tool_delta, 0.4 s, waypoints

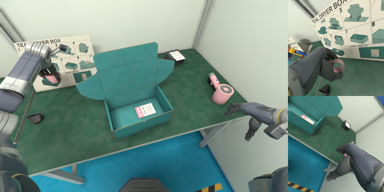R 357 442 226, 0 100 0, -26 0 97, 94, tips 15 -8 124, 21 101 126, 4 101 125, -13 102 121, -28 101 104. L -501 483 538, 0 100 0, 80 0 -60, 51, tips 15 -13 125, 21 -78 125, 4 -81 125, -12 -75 121, -27 -77 109. Base. Head 0 50. Camera 635, 0 77 64, 100 0 0

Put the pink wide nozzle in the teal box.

R500500500500500500501t500500500i500501500r500500500l500500500 L493518411500500523485t501487498i499506499m500503499r500502500l500500500 B500500500 E499500
